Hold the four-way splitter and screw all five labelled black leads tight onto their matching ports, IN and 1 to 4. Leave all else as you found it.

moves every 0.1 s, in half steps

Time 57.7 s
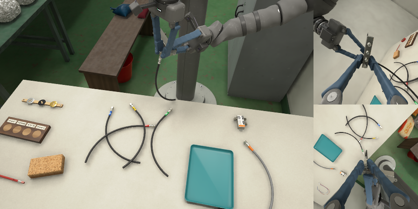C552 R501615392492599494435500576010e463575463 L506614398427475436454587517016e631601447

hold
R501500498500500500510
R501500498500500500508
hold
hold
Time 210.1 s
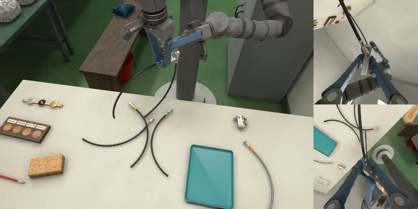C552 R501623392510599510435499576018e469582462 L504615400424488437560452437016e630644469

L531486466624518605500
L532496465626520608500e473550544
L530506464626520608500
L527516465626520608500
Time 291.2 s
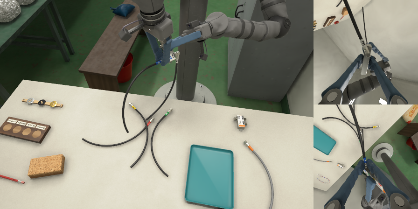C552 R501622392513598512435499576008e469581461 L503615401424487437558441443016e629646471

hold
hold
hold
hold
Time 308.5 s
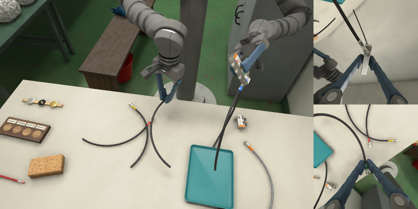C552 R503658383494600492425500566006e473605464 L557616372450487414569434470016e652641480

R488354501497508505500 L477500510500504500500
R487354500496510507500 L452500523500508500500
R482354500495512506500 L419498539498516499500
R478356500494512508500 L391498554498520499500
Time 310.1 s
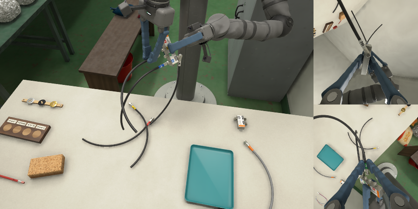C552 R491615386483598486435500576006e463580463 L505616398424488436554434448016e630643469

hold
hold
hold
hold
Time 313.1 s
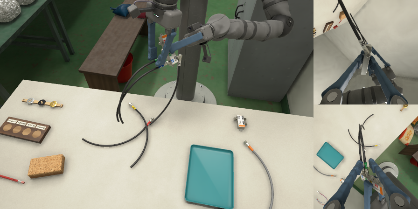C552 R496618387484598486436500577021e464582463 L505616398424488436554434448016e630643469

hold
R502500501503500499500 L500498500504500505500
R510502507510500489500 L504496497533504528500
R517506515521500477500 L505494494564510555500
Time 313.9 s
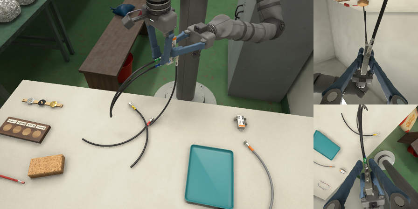C552 R500619391502600502436500577021e466580462 L506615396424487436564508423016e626650475

R506500505 L512504486612518596500
L511506488606516591500
L509506491580512568500
L505504496546506542500
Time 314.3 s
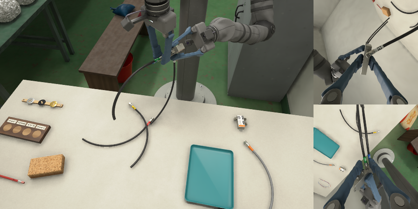C552 R500619391504600504436500576021e467580462 L508616394424488436540569439016e619657481

hold
hold
hold
hold
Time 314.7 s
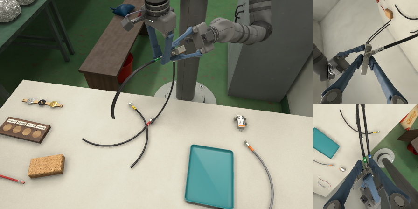C552 R500619391504600504436500577021e467580462 L508616394425487435537574443016e617658483

hold
L500500500500502500500
hold
hold
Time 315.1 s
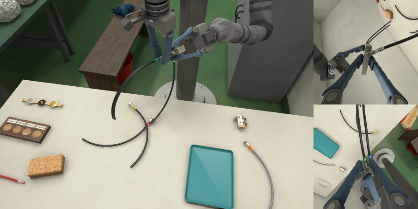C552 R500619391504600504436500577021e467580462 L508616394425487436536574443016e618658482

hold
L500498500
R500500500500500500486
hold
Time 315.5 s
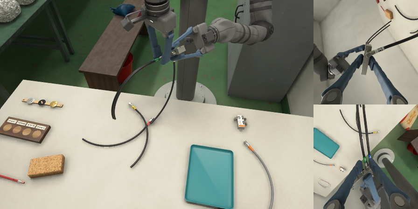C552 R500619391504600504436500577021e467580462 L508616394424487436536574443016e618658482

hold
hold
hold
hold
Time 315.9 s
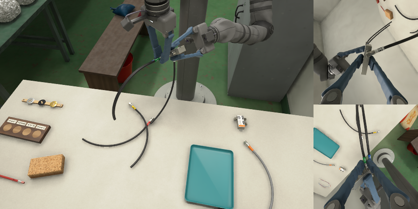C552 R500619391504600504436500577010e467580462 L508616394424487436536573443016e618658482

hold
R500500500500500500497
R502500501500500500497 L499498502484498487500
R502500501500500500497 L495494506451492459500
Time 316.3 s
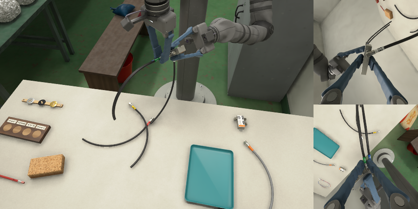C552 R500619391504600504436500577010e467580462 L508616394424487436538571441016e618658482

R502500501500500500497 L493492510417488430500
L489492512392484408500
L488494514381482400500
L487500516376482395500
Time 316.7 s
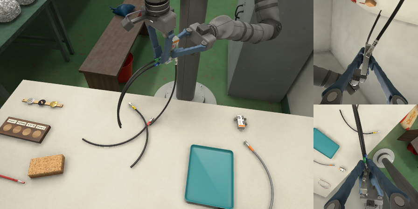C552 R500619391504600504436500577010e467580462 L507615396424487436563509423016e624653477

L485504515376482395500
L486508513374482395500e545430444
R500500500 L488510510392484408500
R500500500500500500497 L493506505425490436500
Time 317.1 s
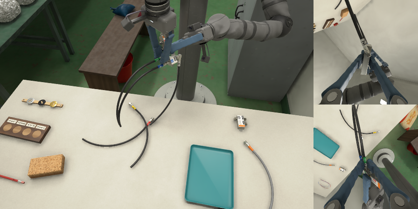C552 R500619391504600504436500577010e467580462 L504616398424488436554434448016e630644469

R500500500500500500497
R500500500500500500497 L500500500
R500500500500500500497
R500500500500500500497
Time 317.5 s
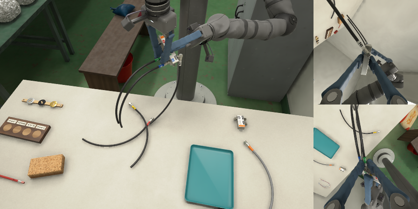C552 R501619391504600504436500577010e467580462 L504616398423488437547423457016e632640467

R499500502500500500497
R499502502500500500497
R499502502500500500497
hold
R500500500502500501497
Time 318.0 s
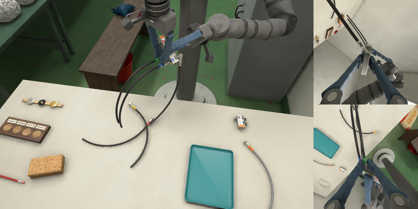C552 R501619391504600504436500577010e467580462 L504616398423488437547423457016e632640467

R500500500502500501497
R500500500500500500497
R500500500500500500497
R499500502500500500511
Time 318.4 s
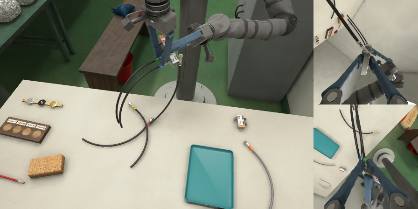C552 R501619391504600504436500577010e467580462 L504616398423488437547423457016e632640467

hold
hold
hold
hold
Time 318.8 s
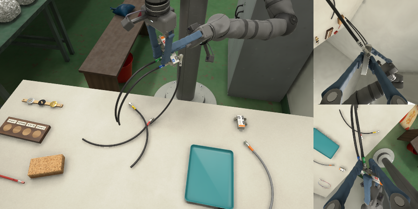C552 R500619392504600504436499577021e467580462 L505616398423488437547423457016e632640467

hold
hold
hold
R501502498 L500496500517504515500
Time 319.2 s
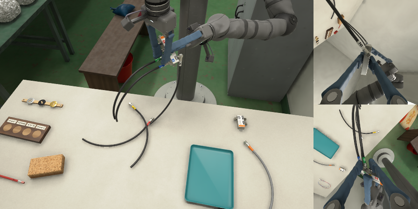C552 R500619392504600504436499577021e467580462 L505616398423488437547423457016e632640467

R499502497 L503492495551508545500
L506490492588514575500
L511492488611518595500
L515496485622518604500
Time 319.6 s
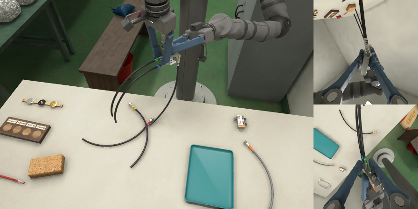C552 R500619391504600504436499577021e467580462 L505615397423488437563469429016e629645471

L515498483626518608500
L515502483627518606500
L513506484628520609500e452550549
L511508488611516594500e456540542
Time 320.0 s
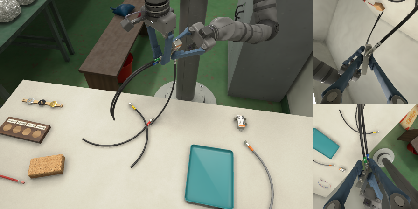C552 R500619391504600504436499577021e467580462 L508615394424488436549553431016e622654478

L507506490574512565500e469528529
hold
L501502498515502515500
R500502500
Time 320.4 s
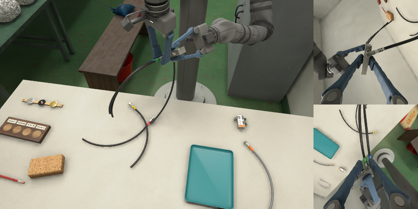C552 R500619391504600504436499577021e467580462 L508616394424488436533577445016e618658482

hold
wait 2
R500502500500500500486
hold
hold
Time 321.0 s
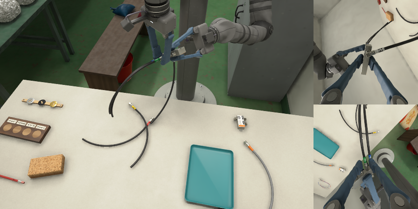C552 R500619391504600504436499577021e467580462 L508616394424488436533577446016e618658482

hold
L500498500
hold
hold
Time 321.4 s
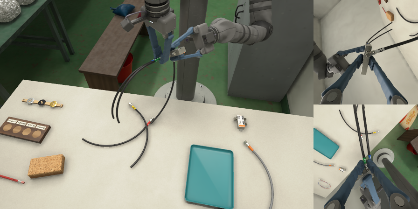C552 R500620391504600504436499577010e467580462 L508616394424488436533577446016e618658482

R500500500500500500497
R500500500500500500497 L499498502496500498500
R502500501500500500497 L497494505467494472500
R502500501500500500497 L494490508429488441500
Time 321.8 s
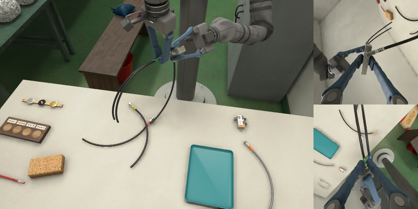C552 R500620391504600504436499577010e467580462 L508616394424488436538571441016e618658482

R503500499498500499497 L491488513396484413500
R503500499498500499497 L488490514381482400500
R503500499500500500497 L487496516374482395500
R500500500500500500497 L485500517373482394500
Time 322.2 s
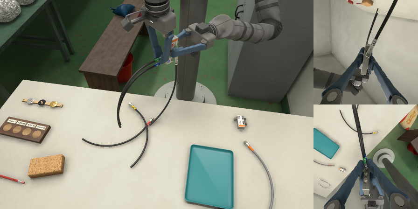C552 R500620391504600504436500577010e467580462 L506614396424488436565500424016e624652476

L485504515371482393500e547432443
L488508514376482395500e545428444
L491508509404486419500e535442455
Le521462473
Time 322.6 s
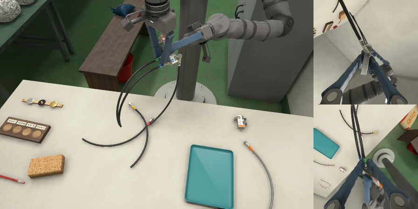C552 R500619391504600504436500577010e467580462 L504616398424488436552429452016e630643469

hold
R500502500
L500498500496500498500
hold
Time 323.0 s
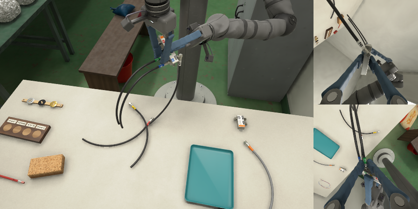C552 R500619391504600504436500577010e467580462 L504616398424488436548423457016e631640467

R500502500500500500497
R500502500500500500497
R500502500500500500497
R499502502500500500497 L500498500
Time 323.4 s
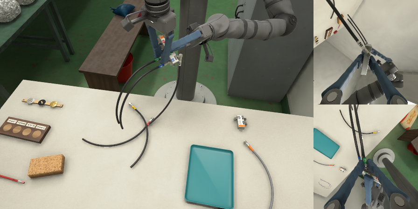C552 R501619391504600504436500577010e467580462 L504616398424488436548423457016e631640467

R499502502500500500497
R499502502500500500511
R500502500
hold
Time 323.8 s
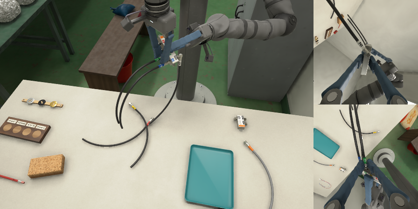C552 R500619391504600504436500577010e467580462 L504616398424488437548423457016e631640467

hold
hold
hold
hold
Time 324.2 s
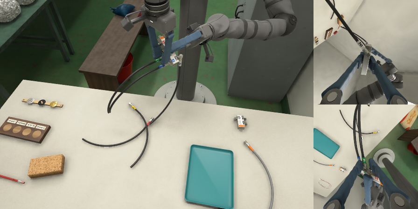C552 R500619391504600504436500577021e467580462 L504616398424488436548423457016e631640467

hold
L499494502511504513500
R500502500500498500500 L504490497546508542500
L508488493582514572500
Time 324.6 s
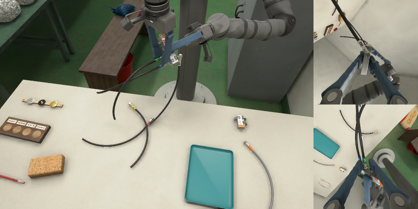C552 R500619391504600504436500577021e467580462 L505615398424488436554434448016e631641467

L511490488609518594500
L515496485622520604500
L515500483626520608500
L515502483626518608500
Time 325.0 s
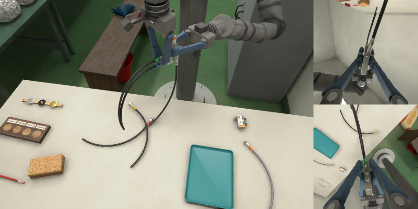C552 R500620391504600504435500576021e467580462 L506614396424488437563510423016e626650474

L513506484628518609500
L510508485614516597500
L507508490580512568500
hold
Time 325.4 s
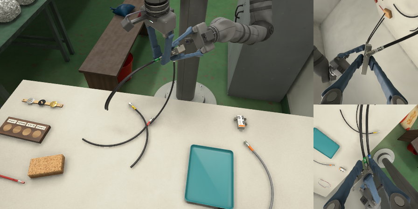C552 R500619391504600504435500576021e467580462 L508616394424488436537574443016e618658482

hold
hold
hold
hold
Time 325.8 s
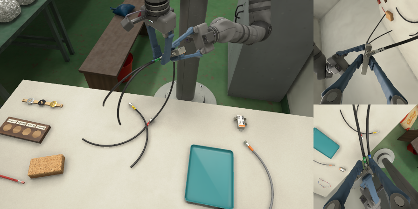C552 R500619391504600504435500576021e467580462 L508616394425488435534577446016e617659483

hold
R501502498500500500486
hold
hold
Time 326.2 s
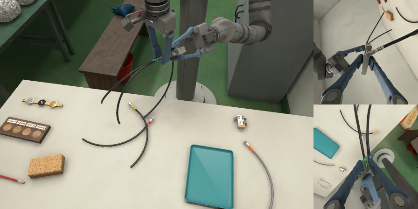C552 R500619391504600504435500576011e467580462 L508616394425488436534577446016e617659483

hold
hold
hold
R500502500500500500497 L499498502498500499500
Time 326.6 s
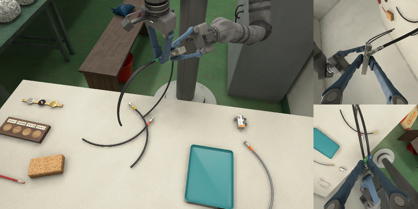C552 R500619391504600504435500576010e467580462 L508616394425488436534577446016e617659483

R502502501500500500497 L497496505470496475500
R502502501500500500497 L493492510434490445500e537470467
R502502501500500500497 L491490513399486416500e551456454
R502500501498500499497 L487490516382482401500e554446447
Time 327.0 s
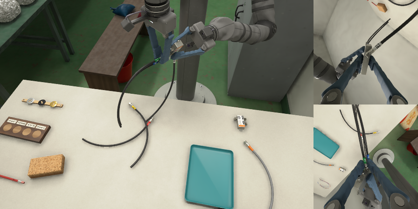C552 R500620391504600504435500576010e467580462 L507615395425488435554544428016e620656480

R502500501498500499497 L487494516374482395500e553442446
L485500515373482394500
R503502499500500500497 L486504513371482393500
L489508512374482395500
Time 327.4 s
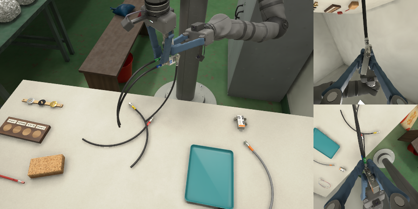C552 R500620391504600503435500576010e466580462 L505615397424487436563459434016e627648472

L491508509401484417500
R500500500 L495504504439490448500
hold
hold
